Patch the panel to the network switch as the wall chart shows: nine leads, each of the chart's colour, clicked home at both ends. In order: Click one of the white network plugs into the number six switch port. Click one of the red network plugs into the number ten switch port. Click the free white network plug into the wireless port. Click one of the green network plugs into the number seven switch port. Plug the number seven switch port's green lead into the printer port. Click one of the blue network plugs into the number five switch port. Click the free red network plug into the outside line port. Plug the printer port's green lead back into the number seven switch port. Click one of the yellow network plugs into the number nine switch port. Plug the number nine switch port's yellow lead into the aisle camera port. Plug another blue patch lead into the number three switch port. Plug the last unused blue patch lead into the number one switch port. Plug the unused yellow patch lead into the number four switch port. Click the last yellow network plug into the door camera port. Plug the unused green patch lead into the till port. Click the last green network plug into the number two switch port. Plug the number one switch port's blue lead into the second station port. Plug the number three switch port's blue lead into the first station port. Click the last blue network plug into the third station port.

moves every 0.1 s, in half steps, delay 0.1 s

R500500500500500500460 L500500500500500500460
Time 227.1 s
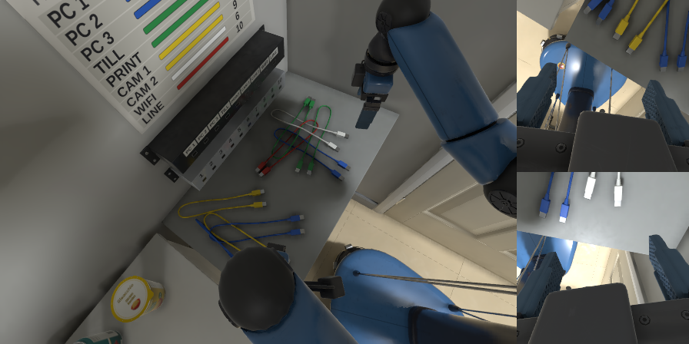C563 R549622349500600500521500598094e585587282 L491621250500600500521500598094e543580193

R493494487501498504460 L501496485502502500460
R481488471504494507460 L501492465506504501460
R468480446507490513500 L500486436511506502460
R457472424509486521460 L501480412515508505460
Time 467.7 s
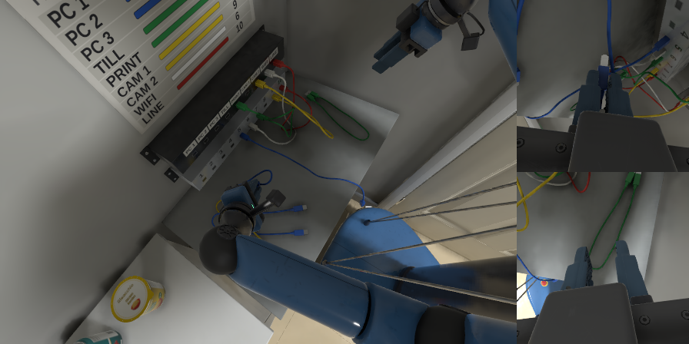C563 R557606370454587514529500596028e625590303 L480631307511564576471429565011e547592232

L505482540559512528500
L494498536559500524500
L480512529555488519500
L463528518546476514500
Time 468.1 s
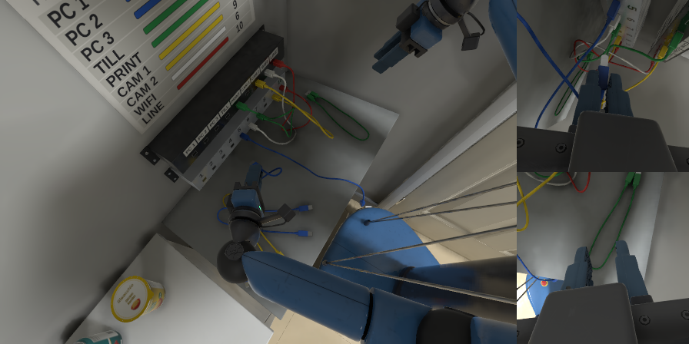C563 R557606370454587514529500596028e626590303 L480629317507524597494403524011e547592232

L451542511536468513500
L446542516521474510500
L448536524509482504500
L457522526
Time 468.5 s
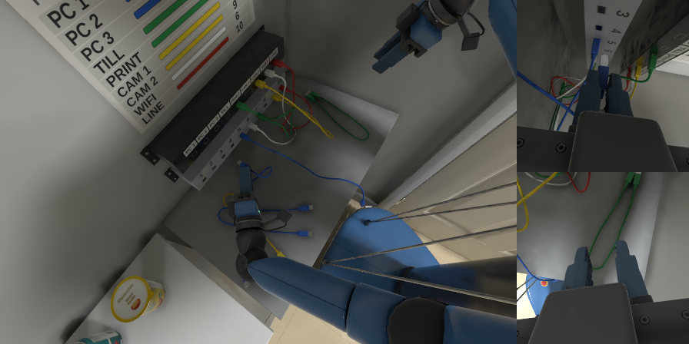C563 R557606370454587514529500596028e626590303 L471636320488501599500400501011e539590236

L468510523
L483502514
hold
hold
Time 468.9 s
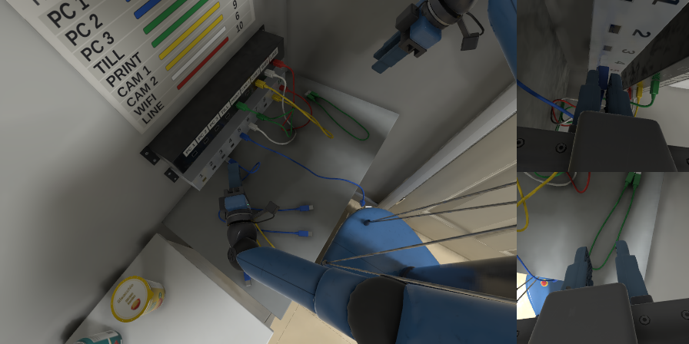C563 R557606370454588514529500596028e626590303 L464639324485500599500400500011e529588241

hold
hold
L495498505500498500500
L490496508
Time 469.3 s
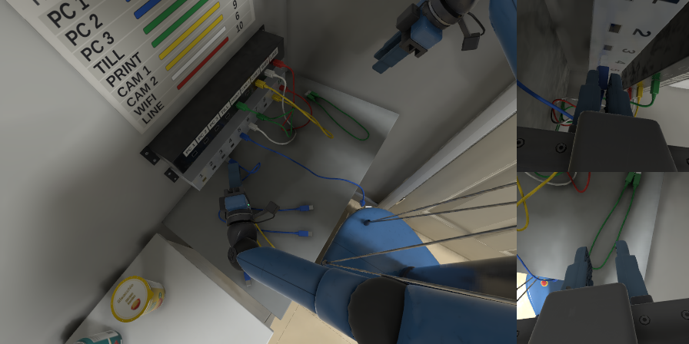C563 R557606370454587514529500596028e626590303 L464639324485500599500400500011e529588241

L488496511
L490498508
L488500509
L486500509
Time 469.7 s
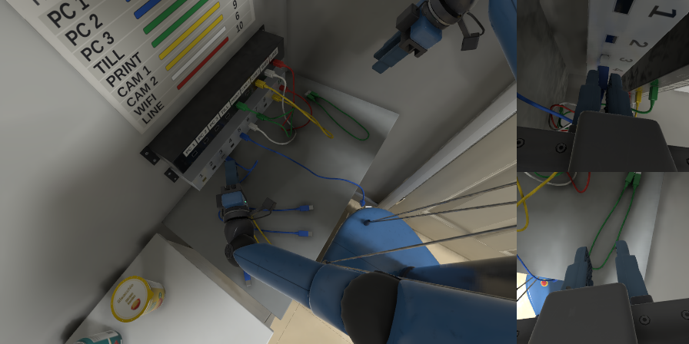C563 R557606370454587514529500596028e626590303 L462639326484500599500400500011e526587242

L490500508
hold
hold
L491498506
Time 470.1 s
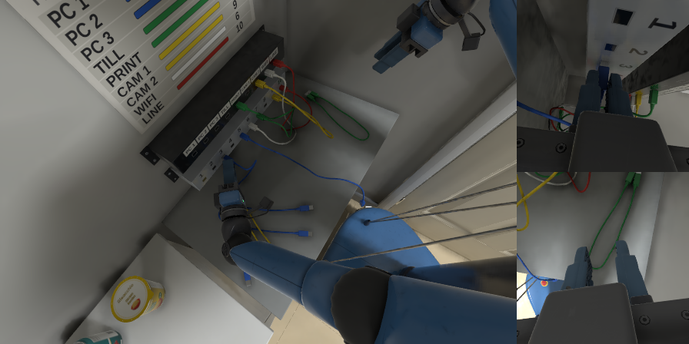C563 R557606370454587514529500596028e626590303 L460639327484500599500400500011e523585244

L486498509
L484498512
L482498512
hold
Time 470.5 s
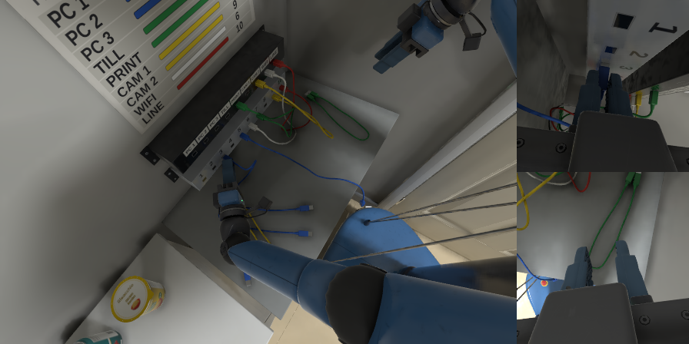C563 R558606370453587514529500596028e626590303 L460639327485500599500400500011e521584245

hold
hold
hold
L495498503
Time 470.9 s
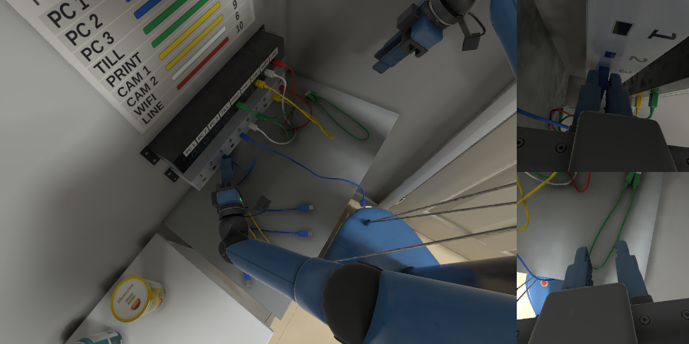C563 R557606370454587514529500596028e626590303 L459639328485500599500400500011e520584245

L500498500
L502498500
L504498499
L503498497502500500500
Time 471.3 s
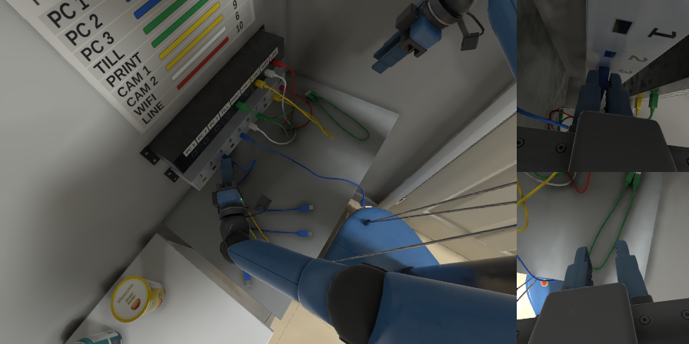C563 R557606370454588514529500596028e625590303 L459639328484500599500400500011e522585244

hold
hold
L503498497500500500517
hold
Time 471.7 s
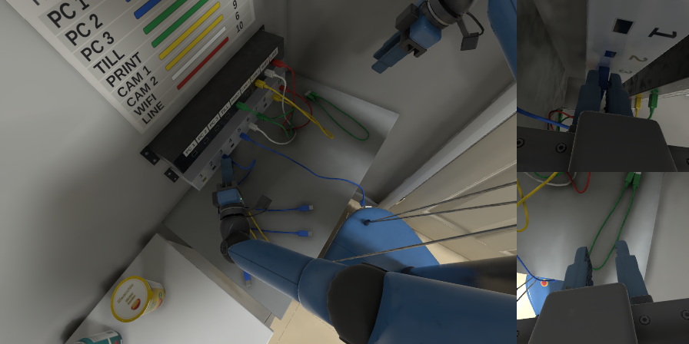C563 R557606370454588514529500596028e625590303 L459639328484500599500400500011e522585244

hold
hold
hold
hold
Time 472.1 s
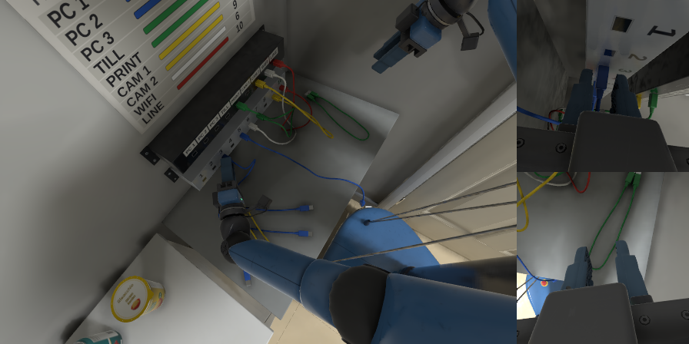C563 R557606370454587514529500596028e625590303 L459639328483500599500400500028e523585244

L502500498
L507500486
L514500468
L522498444
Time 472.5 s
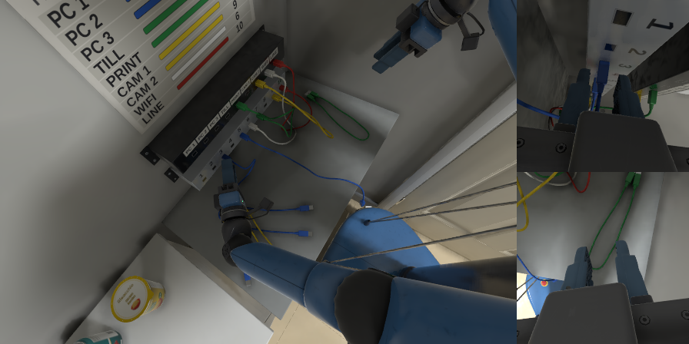C563 R557606370454588514529500596028e626590303 L461639324484500599500400500028e527587241

L529494426500502502500
L533480425498508511500
L533470435493514522500
L532478458487524536500
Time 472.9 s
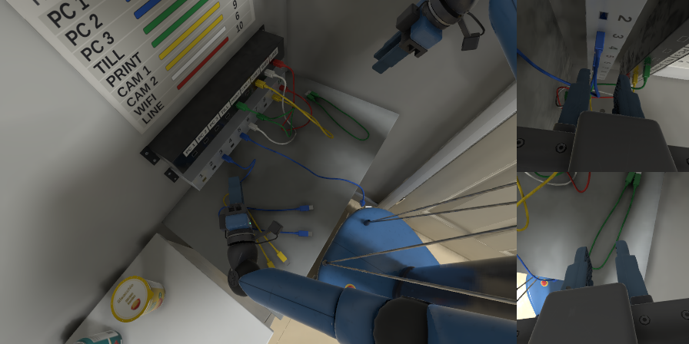C563 R557606370454587514529500596028e625590303 L467636310487501599506400502028e536590235

L529494481484532547500
L527504492485536552500
L527508494485540554500
L529508494487540552500
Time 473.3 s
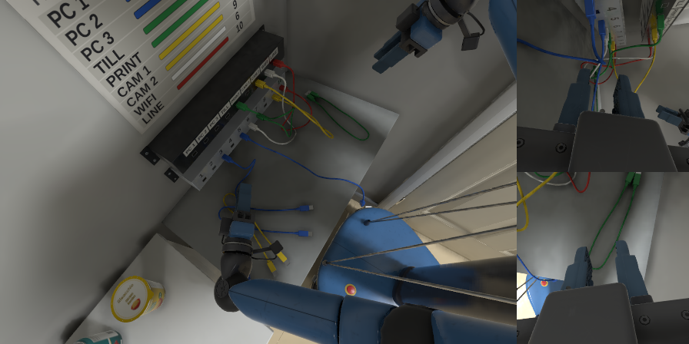C563 R557606370454587514529500596028e626590303 L474635306509512599541409508028e538590233

L529508494489540552500
L530510496490542549500
L528510496490544549500
L528512496492544549500
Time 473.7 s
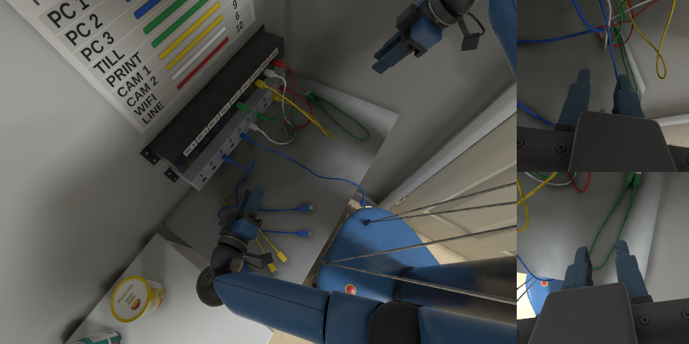C563 R557606370454587514529500596028e626590303 L481637304533531589576436494028e533589234

L527514494494546546500
L527512494495548544500
L525512492495548544500
L525514492497550544500
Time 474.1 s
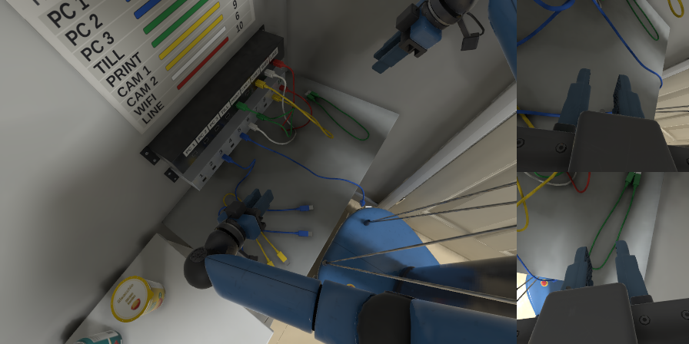C563 R557606370454587514529500596028e626590303 L486640303547546575587461469028e531589236

L527514492497552542500
L527514492496554538500
L525514492498554535500
L525514492499556535500
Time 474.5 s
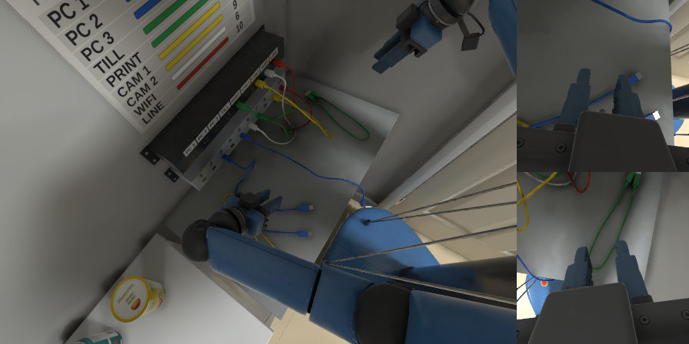C563 R557606370454587514529500596028e626590303 L492644301556566550573488433028e530588240

L527514492499558533500
L527516492496558529500
L527518492496558528500
L529520492495558526500
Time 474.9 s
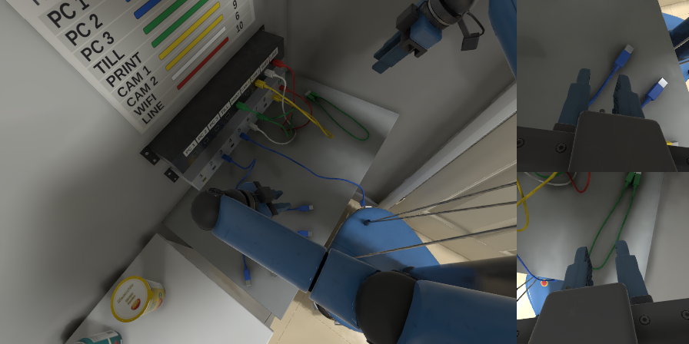C563 R557606370454587514529500596028e626590303 L498647300555580523538500407028e532588243

L529522494496552521500
L528522496497540515500
L526520498498528509500
L516512499499516504500
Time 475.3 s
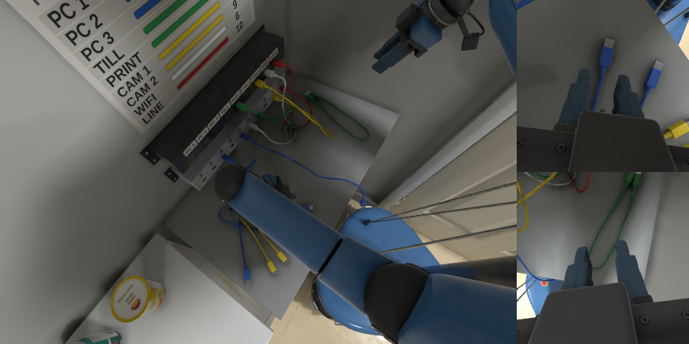C563 R557606370454587514529500596028e626590303 L504652299550587505509501400028e535588245

hold
L500500500
hold
L502502500
L508510500
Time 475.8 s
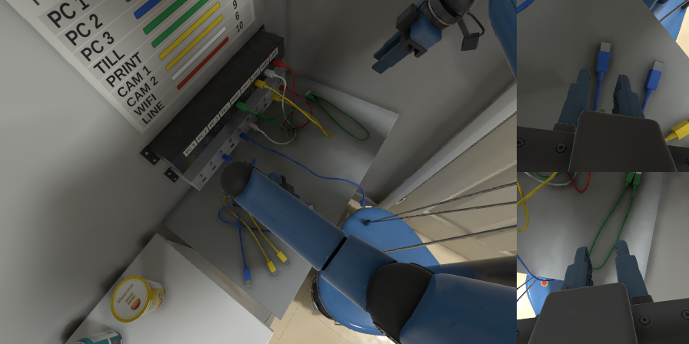C563 R557606370454587514529500596028e626590303 L505653299549587502504500400028e536589245

L516520500500498500500
L521528502498498498500
L519532502500498498500
L513528501500498500500
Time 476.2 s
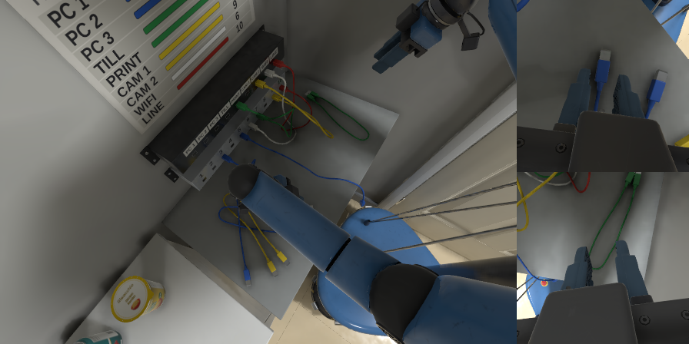C563 R557606370454587514529500596028e626590303 L509658299550587502505499400028e537589245

L508524500
hold
L500502500
L500500500500500500472
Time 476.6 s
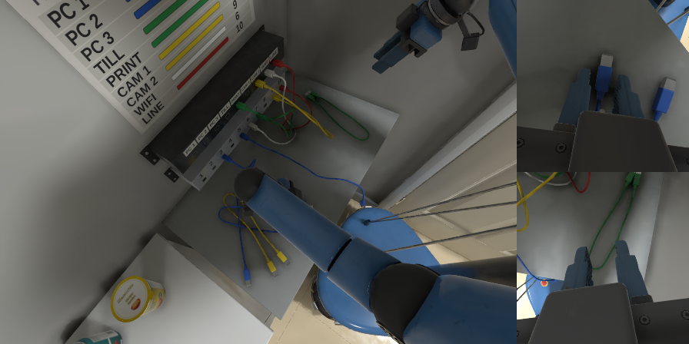C563 R557606370454587514529500596028e626590303 L510662299550587503506499400028e537589245

hold
hold
hold
hold
